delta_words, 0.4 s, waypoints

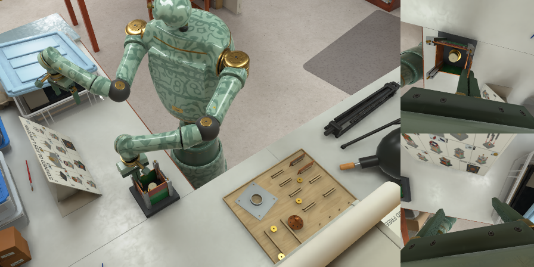R -611 1021 1064, 0 100 0, -87 0 50, 110. L -282 1139 715, 0 100 0, -83 0 -56, 2. Base. Camera 2142, -2 77 64, 100 2 0

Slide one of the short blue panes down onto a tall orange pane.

R right 0 L right 1 down 10 near 1 tipaway 0 close 2 B500500500
